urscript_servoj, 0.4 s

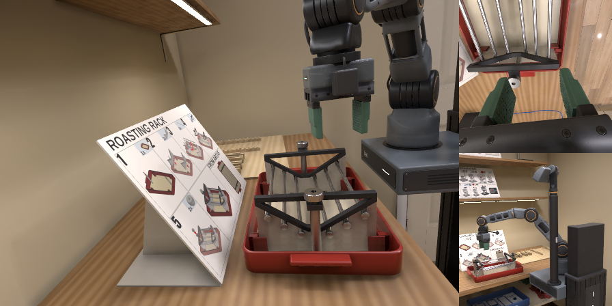R joints -54 34 68 0 78 139, 379 438 220, 0 1 -100, -100 -8 0, 60. Torso joints 519. Base. Camera 486 909 332, 17 -95 -28, -98 -13 -14
servoj([-0.9386, 0.5912, 1.1899, 0.0046, 1.3543, 2.4261])
rq_move(93)
set_torso([0.519])
set_base([0.000, 0.000, 0.0000])

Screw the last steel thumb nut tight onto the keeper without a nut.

servoj([-0.9407, 0.5562, 1.2344, 0.0049, 1.3498, 2.4273])
set_base([0.000, 0.000, 0.0001])
